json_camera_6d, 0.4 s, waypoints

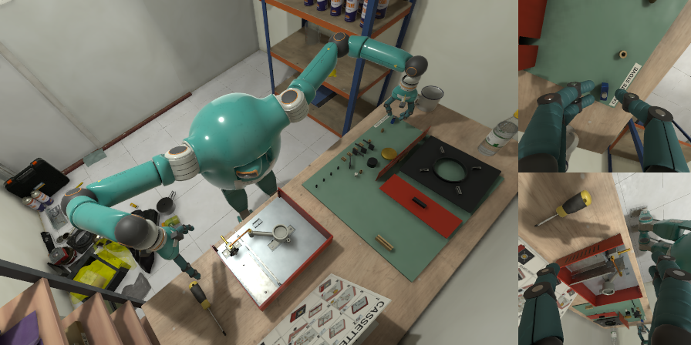R -203 237 805, 38 44 81, -32 -76 56, 126, tips 0 -75 145, 12 74 147, -12 74 147. L 587 -250 1147, 12 54 83, -89 -31 34, 29, tips 0 24 146, 12 -22 147, -12 -22 147. Base. Camera 972, -13 -54 -83
{"right": {"position": [-0.203, 0.237, 0.805], "rotation": [-0.868, 0.475, 0.146, -0.322, -0.761, 0.563], "gripper": 0.126, "thumb": [0.000, -0.075, 0.145], "index": [0.012, 0.074, 0.147], "middle": [-0.012, 0.074, 0.147]}, "left": {"position": [0.587, -0.250, 1.147], "rotation": [-0.444, 0.779, -0.443, -0.888, -0.314, 0.338], "gripper": 0.029, "thumb": [0.000, 0.024, 0.146], "index": [0.012, -0.022, 0.147], "middle": [-0.012, -0.022, 0.147]}, "base": [0.000, 0.000, 0.000]}

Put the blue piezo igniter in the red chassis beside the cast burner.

{"right": {"position": [-0.203, 0.237, 0.805], "rotation": [-0.868, 0.474, 0.145, -0.323, -0.762, 0.562], "gripper": 0.126, "thumb": [0.000, -0.076, 0.145], "index": [0.012, 0.074, 0.146], "middle": [-0.012, 0.074, 0.146]}, "left": {"position": [0.598, -0.266, 1.158], "rotation": [-0.507, 0.756, -0.414, -0.853, -0.371, 0.367], "gripper": 0.029, "thumb": [0.000, 0.023, 0.146], "index": [0.012, -0.022, 0.147], "middle": [-0.012, -0.022, 0.147]}, "base": [0.000, 0.000, 0.000]}
